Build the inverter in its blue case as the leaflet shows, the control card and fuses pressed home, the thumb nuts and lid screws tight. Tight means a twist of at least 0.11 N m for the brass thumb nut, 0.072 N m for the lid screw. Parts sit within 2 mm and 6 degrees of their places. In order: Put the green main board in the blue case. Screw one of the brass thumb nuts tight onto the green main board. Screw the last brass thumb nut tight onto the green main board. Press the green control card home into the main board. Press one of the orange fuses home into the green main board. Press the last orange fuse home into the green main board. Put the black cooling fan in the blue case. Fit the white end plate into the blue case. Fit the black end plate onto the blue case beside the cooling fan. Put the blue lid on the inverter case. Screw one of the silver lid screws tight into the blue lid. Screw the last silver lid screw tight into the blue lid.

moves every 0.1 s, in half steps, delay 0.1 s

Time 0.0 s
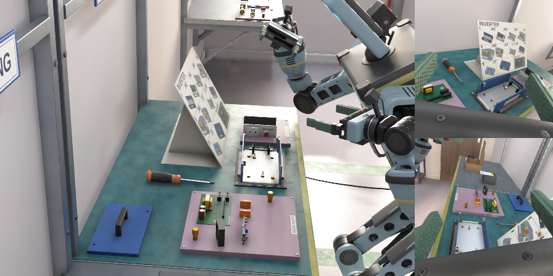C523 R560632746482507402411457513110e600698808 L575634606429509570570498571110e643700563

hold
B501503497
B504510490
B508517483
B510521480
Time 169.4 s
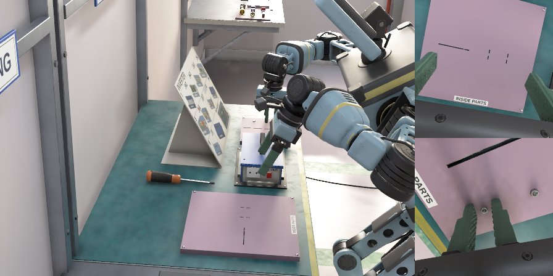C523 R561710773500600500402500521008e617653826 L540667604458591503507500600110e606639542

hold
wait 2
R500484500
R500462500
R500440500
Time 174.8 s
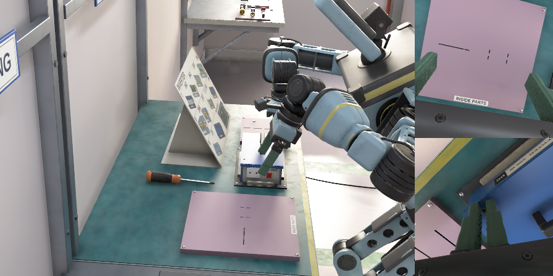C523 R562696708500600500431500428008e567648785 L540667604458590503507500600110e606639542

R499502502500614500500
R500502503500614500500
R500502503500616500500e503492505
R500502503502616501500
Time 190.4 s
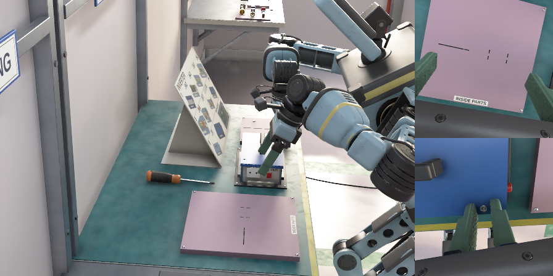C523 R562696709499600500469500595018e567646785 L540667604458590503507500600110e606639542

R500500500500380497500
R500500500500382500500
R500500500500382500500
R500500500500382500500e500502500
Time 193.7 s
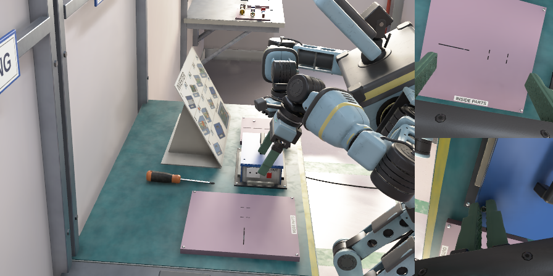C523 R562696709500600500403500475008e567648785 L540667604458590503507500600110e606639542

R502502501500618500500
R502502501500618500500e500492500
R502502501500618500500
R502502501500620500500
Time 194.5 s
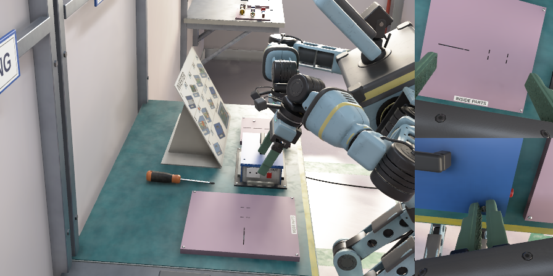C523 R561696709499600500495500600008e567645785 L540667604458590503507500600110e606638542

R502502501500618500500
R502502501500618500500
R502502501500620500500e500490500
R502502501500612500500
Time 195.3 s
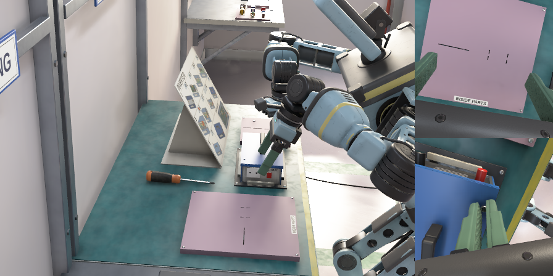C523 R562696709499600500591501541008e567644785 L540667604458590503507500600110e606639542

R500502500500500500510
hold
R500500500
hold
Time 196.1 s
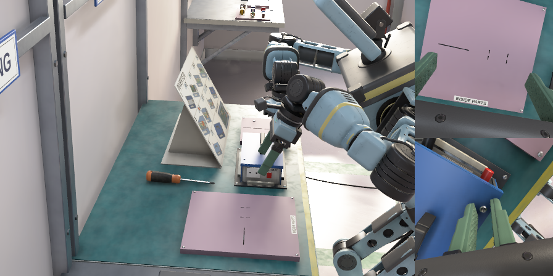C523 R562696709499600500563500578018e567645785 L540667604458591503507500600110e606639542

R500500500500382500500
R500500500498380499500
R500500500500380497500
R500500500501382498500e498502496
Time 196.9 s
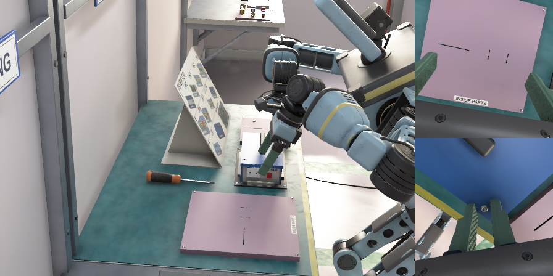C523 R562696709500600500411500546018e567648785 L540667604458590503507500600110e606639542

R500500500501380498500
R500500500498380499500
R500502500498382499500
R499500502500382500500e500498500
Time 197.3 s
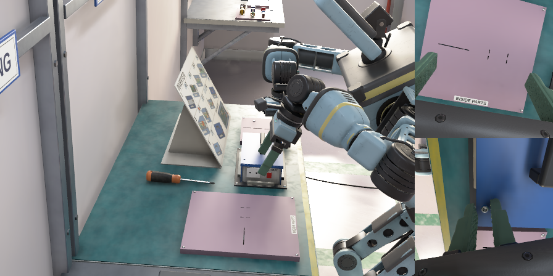C523 R562696709500600500408500461018e567649785 L540667604458591503507500600110e606639542

R500498500501382498500
R500498500501382498500
R500500500500382500500 L500500500
R500502500500380500500
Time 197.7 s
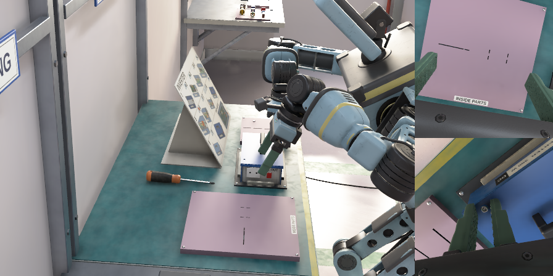C523 R562696709500600500472500404018e567649785 L540667604458590503507500600110e606639542

R500500500501382498500
R500500500501382498500e498498496
R500500500501382498500
R500500500500382500500
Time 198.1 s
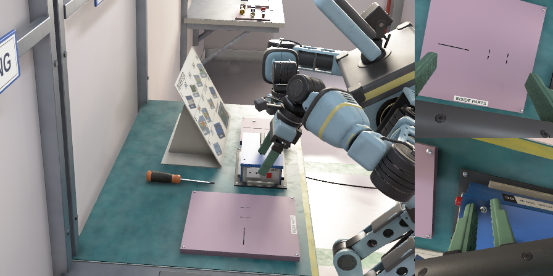C523 R562696709500600501557501418018e566650784 L540667604458591503507500600110e606639542

R500500500500408500482
R500500500500454500500
hold
hold
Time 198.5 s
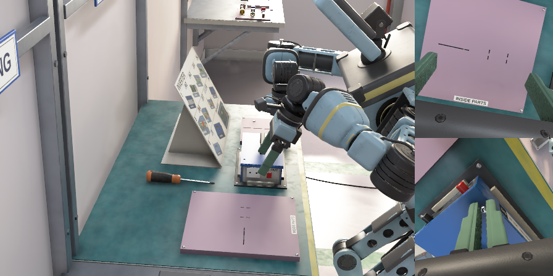C523 R562696709499600501586501448007e567651785 L540667604458590503507500600110e606639542

hold
hold
R501500498500550500500e500492500
R501500498500598500500
R500500500500616500500
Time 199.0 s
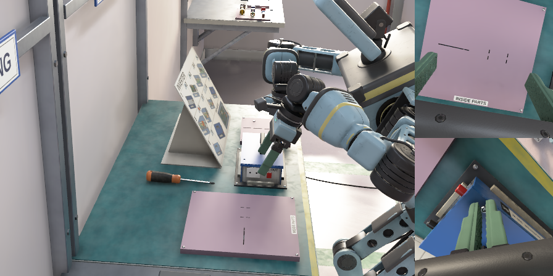C523 R562696709500600501562501422007e567650784 L540667604458590503507500600110e606639542

R500500500499618502500
R500500500499618502500e502494504
R500500500499618502500
R500500500500618500500
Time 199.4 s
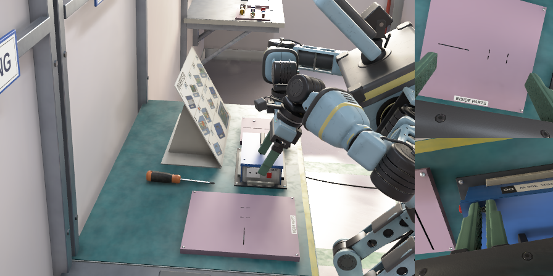C523 R562696709500600500479500402007e567649785 L540667604458591503507500600110e606639542

R500500500500620500500
R500500500500620500500e502492504
R500500500500618503500
R500500500500618503500
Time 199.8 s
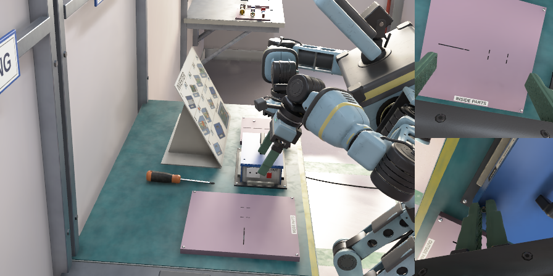C523 R562696709500600500411500455007e567648785 L540667604458590503507500600110e606638542

R502500501500618500500
R502500501500618500500e500492500
R502500501500618500500
R502500501500618500500
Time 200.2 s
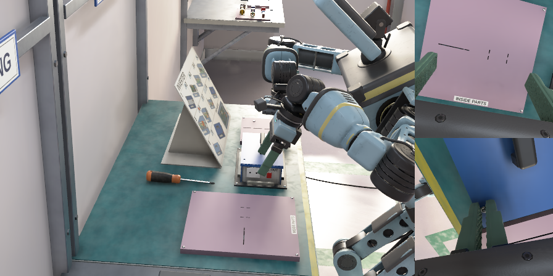C523 R561696709500600500408500540007e567647785 L540667604458591503507500600110e606639542

R502500501500618500500
R502500501502618501500e500490500
R502500501502618501500
R502500501500620500500
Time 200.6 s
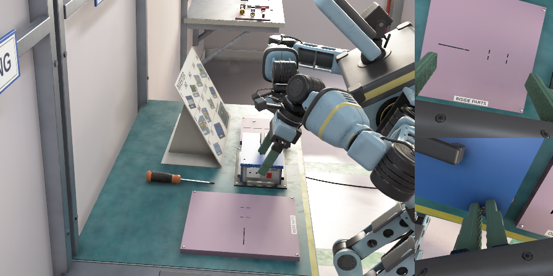C523 R561696709499600500473500596007e567646785 L540667604458590503507500600110e606639542

R503500500500620500500
R503500500500618500500e500490500
R503500500499618502500
R502500501499620502500
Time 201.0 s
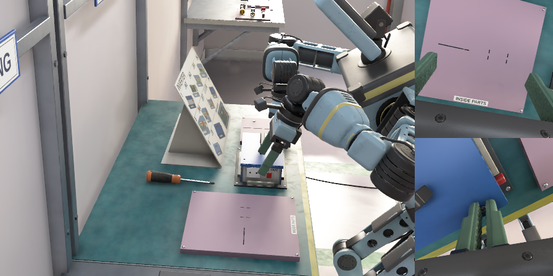C523 R562696709499600500557501582008e567645785 L540667604458591503507500600110e606639542

R500500500500612500500
R499500502501570498500
R500500503500526500500
hold
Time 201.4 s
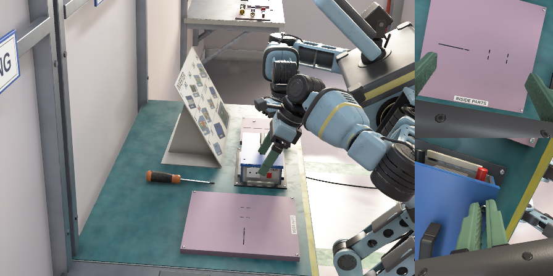C523 R562696709499600500591501542007e567645785 L540667604458591503507500600110e606639542

hold
R502500501501500498511
hold
hold
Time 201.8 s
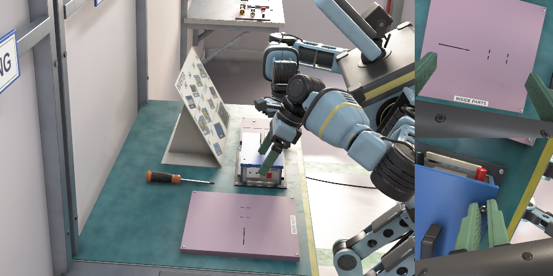C523 R562696709500600500591500541018e567645785 L540667604458591503507500600110e606639542

hold
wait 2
R497474503500496500500e503478505
R497448510500492500510
R494440536500474500500
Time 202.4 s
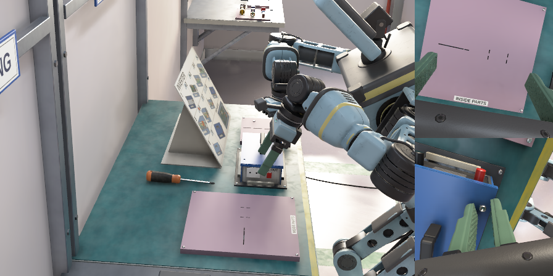C523 R561692709500600500590500543019e568641786 L540667604458591503507500600110e606639542

R488448565500452500500
R483468587500436500500
R482490597500428500500
R481500601501426498500
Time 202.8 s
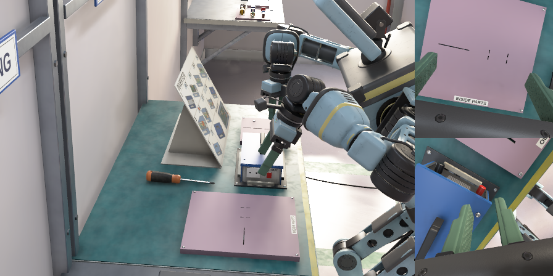C523 R559683724499600500568501573028e578641800 L540667604458590503507500600110e606639542

R481500601501424498500
R481500601501424498500
R479500602500424500500e568506553
R479500602500424500500
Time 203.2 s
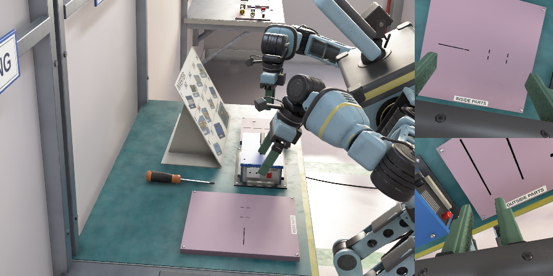C523 R555683746500600500519500598028e592644814 L540667604458590503507500600110e606639542

R481502601500424500500
R483510600500424500500
R482520591500430500500
R487546567501448498500
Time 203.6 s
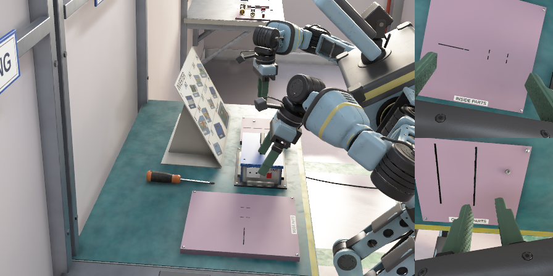C523 R550685768500600499464501593028e605647822 L540667604458590503507500600110e606639542

R492568538502470501500
R496570515502486501500
R500556503
R501530498500500500500
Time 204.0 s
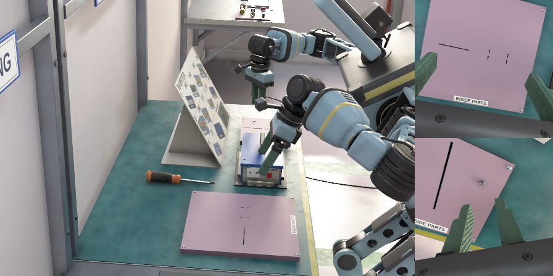C523 R549698776500600500446500584028e609651823 L540667604458591503507500600110e606639542

R501510498
hold
R500500500
R498504499500500500492
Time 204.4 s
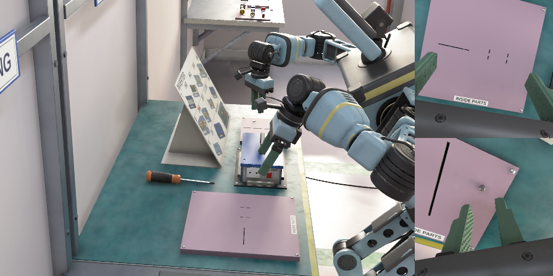C523 R549700776500600500446500584028e609652823 L540667604458591503507500600110e606639542

R489522494
R483542489e485508493
R485546490e487508494
R493538496
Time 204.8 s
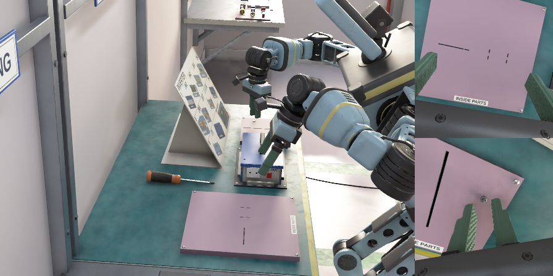C523 R546707774500600500446500584020e606653822 L540667604458591503507500600110e606638542

R498522499
hold
hold
R500502500500500500480
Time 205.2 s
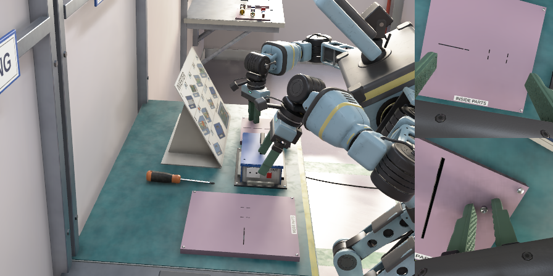C523 R546710774500600500446500584020e606654822 L540667604457590503507500600110e606639542

hold
hold
hold
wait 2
R500484500
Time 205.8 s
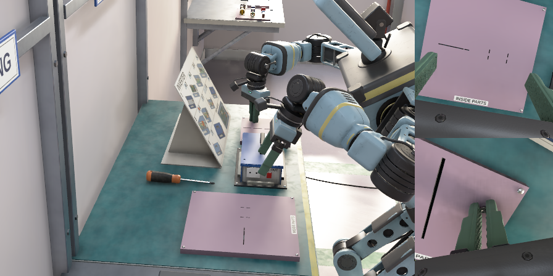C523 R546710774500600500446500584008e606654822 L540667604458590503507500600110e606639542

R500462500
R500438500
R498420499
R498406490500492500500
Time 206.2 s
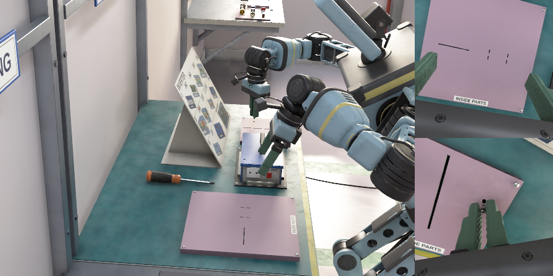C523 R546700774500600500446500584008e606651822 L540667604458591503507500600110e606639542

R498406477500480500500
R494428454501458498500e458474478
R490458430501438498500e443476466
R489482416500426500500
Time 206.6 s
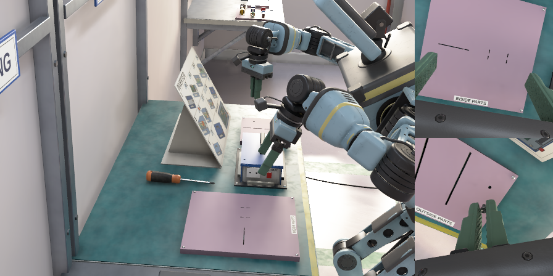C523 R545683766500600500429500570008e597645817 L540667604458591503507500600110e606638542

R489496413498424499500
R489502416498424499500
R487500415500426500500
R489500413500426500500e442496447
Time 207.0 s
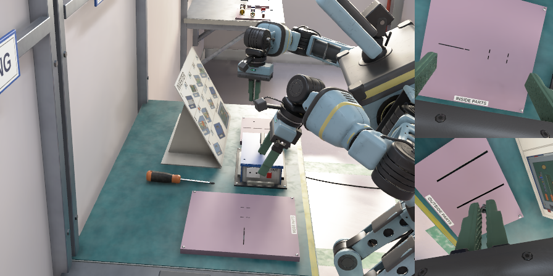C523 R543682748500600500402500520008e584645807 L540667604458591503507500600110e606638542

R490500414500424500500e448488447
R489500416499424502500e453474443
R489498416497424500500e456476440
R489500416498426499500
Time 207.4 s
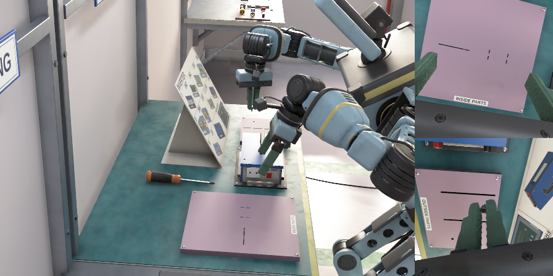C523 R540682729500600500407500464008e573641795 L540667604457590503507500600110e606639542

R489500416500426500500
R489500416500424500500
R489500416500424500500
R489500416500424500500
